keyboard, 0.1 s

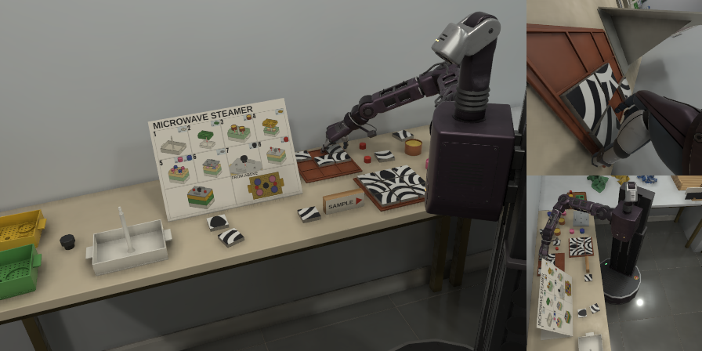R 180 831 1573, -11 90 42, -97 0 -25, 50, tips 13 -3 105, 12 81 105, 5 36 59, -8 34 52, -18 33 47. Base. Camera 853, -4 50 86, 100 8 0

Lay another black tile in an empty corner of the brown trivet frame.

> r2 x2 middle 0 0 1
